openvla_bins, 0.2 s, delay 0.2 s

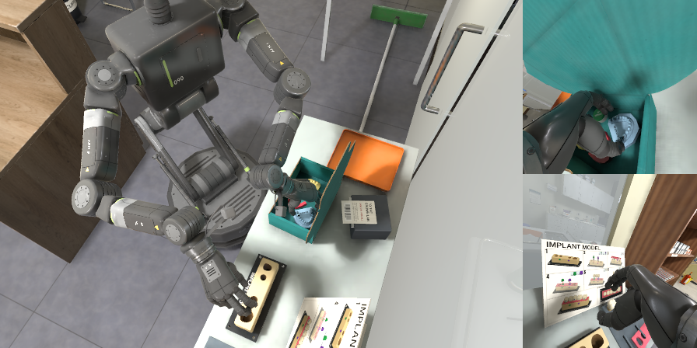R -33 282 880, 51 59 63, 27 59 -77, 47, tips 15 15 124, 24 76 126, 6 79 125, -10 40 66, -21 39 60. L 139 112 1178, 11 58 81, -98 20 -1, 62, tips 15 -7 125, 24 -84 125, 6 -85 126, -10 -42 58, -22 -42 52. Base. Camera 1135, -5 -50 -86

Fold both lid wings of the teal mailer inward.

138 121 134 143 129 117 71 128 128 128 128 125 128 127 127 128 128 128 128 128 128 128 127 117 110 128 128 128 168 128 128 128 128 128 128 128 128 128 128 128 128 128 129 131 128 128 128
